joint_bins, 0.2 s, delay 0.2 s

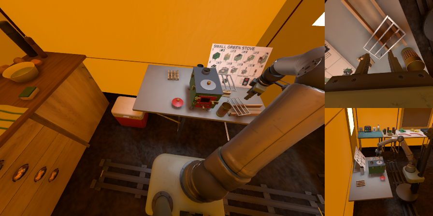R joints 43 32 12 90 -3 53 88, 527 -310 149, 12 1 -99, -87 48 -10, 44. Torso joints 388. Base. Camera 3 159 668, 56 8 -82, 13 -99 0

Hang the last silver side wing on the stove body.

114 136 112 125 132 129 176 103 128 128 128 128
